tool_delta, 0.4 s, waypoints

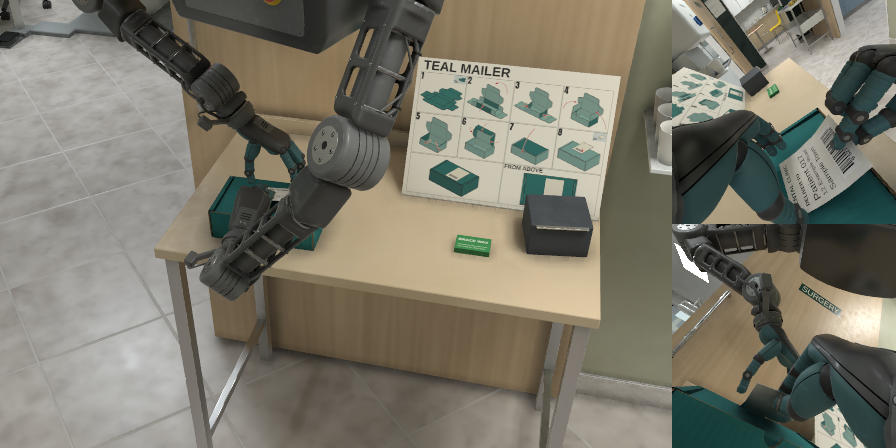R -161 903 1322, 19 42 88, 18 -90 39, 0, tips 15 41 124, 17 50 125, 6 44 71, -10 40 63. L -138 907 1399, 3 100 -2, -98 4 22, 78, tips 15 -1 124, 21 -93 126, 4 -93 126, -13 -94 122. Base. Camera 1807, -1 59 81, 100 1 0

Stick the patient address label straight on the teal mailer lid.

R500500500500500500500t504526488i506474486m500500495r500501495 L504499499498500501516t500509500i500492500m500492500r500492500 B500500500
